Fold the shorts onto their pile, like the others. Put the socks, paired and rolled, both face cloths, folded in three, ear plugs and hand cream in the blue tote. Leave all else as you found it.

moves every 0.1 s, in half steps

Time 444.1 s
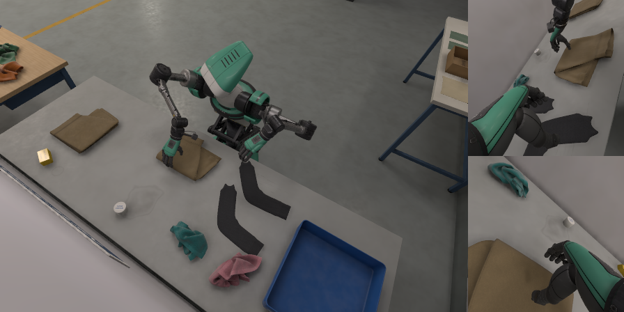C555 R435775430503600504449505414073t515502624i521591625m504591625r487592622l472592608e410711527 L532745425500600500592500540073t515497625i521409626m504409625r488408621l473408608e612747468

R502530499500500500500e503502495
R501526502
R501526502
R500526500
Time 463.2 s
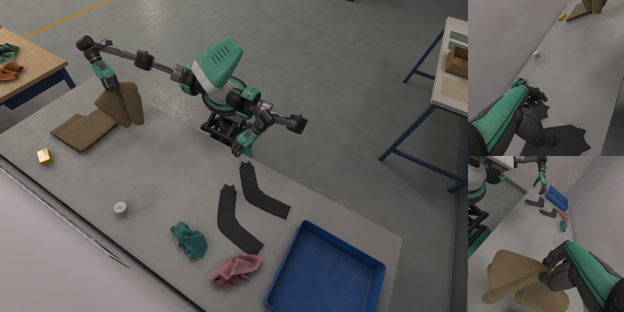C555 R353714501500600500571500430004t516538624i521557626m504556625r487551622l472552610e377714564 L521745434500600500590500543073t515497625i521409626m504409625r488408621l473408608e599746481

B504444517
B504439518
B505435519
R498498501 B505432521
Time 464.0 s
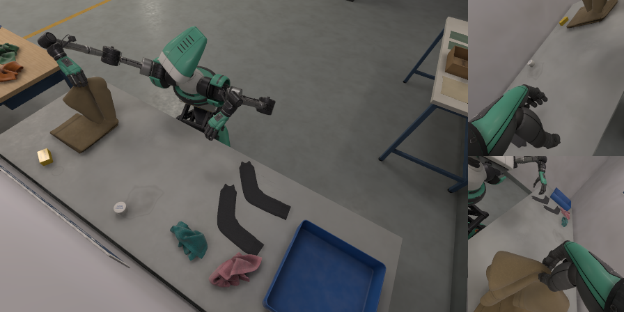C555 R310714506501600500579500439004t516538624i521557626m504557625r487551622l472552610e326714572 L484745459500600500584500554073t515497625i521409626m504409625r488408621l473408608e557746515

B505434520
B505437519
B504441518
B504447516
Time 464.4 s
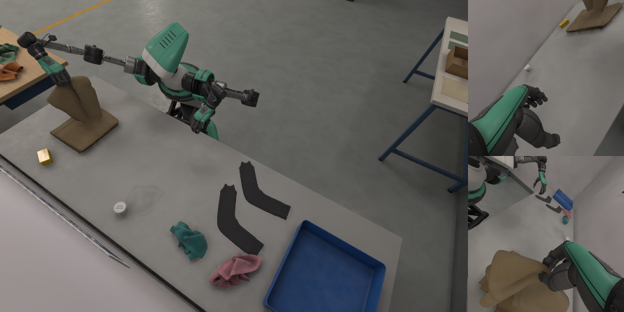C555 R288714506501600500582500443004t516538624i521557626m504557626r487551622l472552610e302714573 L466745470500600500581500558073t515497625i521409626m504409625r488408621l473408608e535746529

B503453514
B503459512
B502466510
B502475508
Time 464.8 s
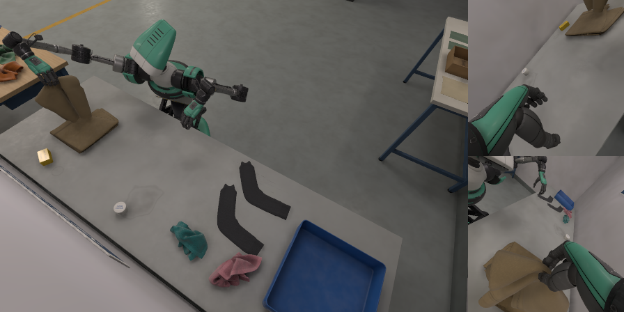C555 R275714506501600500585499447004t516538624i521557626m504557626r487551622l472552610e285714573 L453745476500600500579500561073t515497625i521409626m504409625r488408621l473408608e520746538

B501483505
B500491502
hold
hold
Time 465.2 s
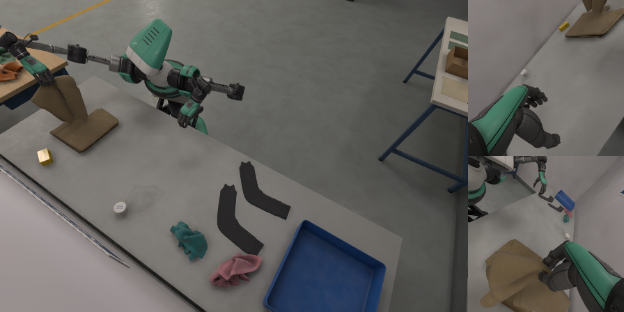C555 R271714506501600500585500447004t516538624i521557626m504557626r487551622l472552610e281714573 L450745478500600500578500562073t515497625i521409626m504409625r488408621l473408608e516746540

hold
hold
hold
hold
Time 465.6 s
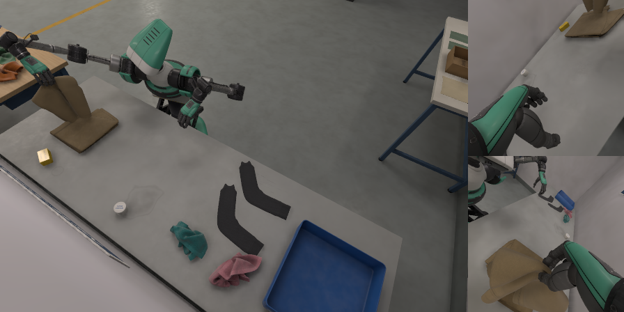C555 R271714506500600500585500447004t516538624i521557626m504557626r487551622l472552610e281714573 L450745478500600500578500562073t515497625i521409626m504409625r488408621l473408608e516746540

hold
hold
hold
hold
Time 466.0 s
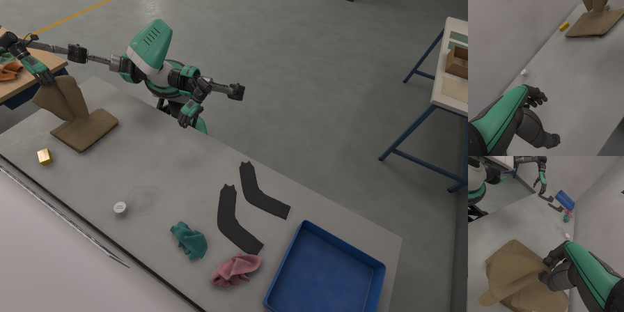C555 R271714506500600500585500447004t516538624i521557626m504557626r487551622l472552610e281714573 L450745478500600500578500562073t515497625i521409626m504409625r488408621l473408608e516746540

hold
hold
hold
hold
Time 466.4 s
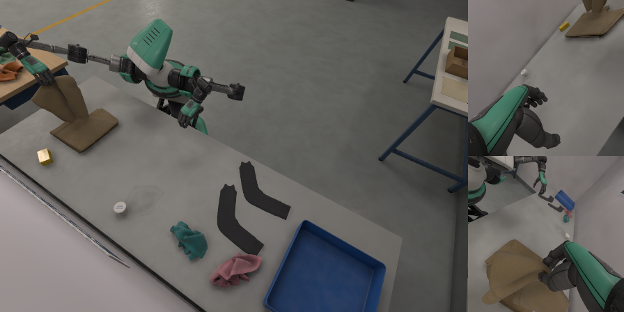C555 R271714506500600500585500447004t516538624i521557626m504557626r487551622l472552610e281714573 L450745478500600500578500562073t515497625i521409626m504409625r488408621l473408608e516746540

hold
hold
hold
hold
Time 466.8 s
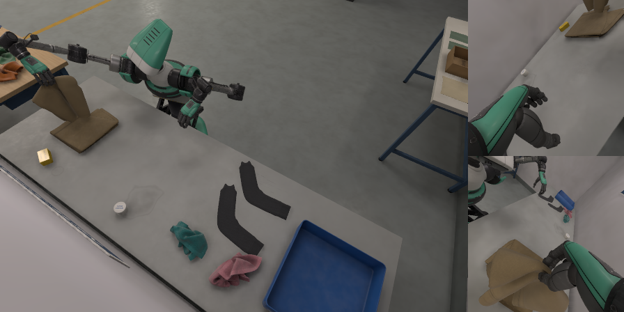C555 R271714506500600500585500447004t516538624i521557626m504557626r487551622l472552610e281714573 L450745478500600500578500562073t515497625i521409626m504409625r488408621l473408608e516746540

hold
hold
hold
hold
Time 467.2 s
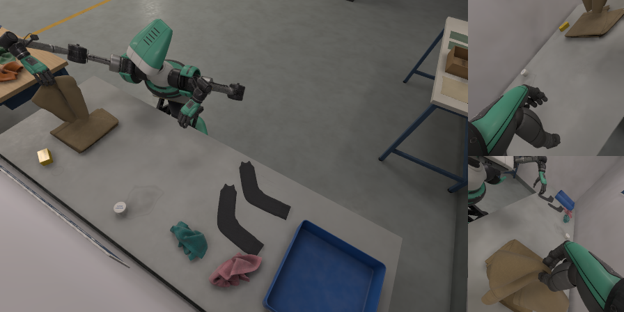C555 R271714506500600500585500447004t516538624i521557626m504557626r487551622l472552610e281714573 L450745478500600500578500562073t515497625i521409626m504409625r488408621l473408608e516746540

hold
R500504500
R500510497501500502500
R500516494
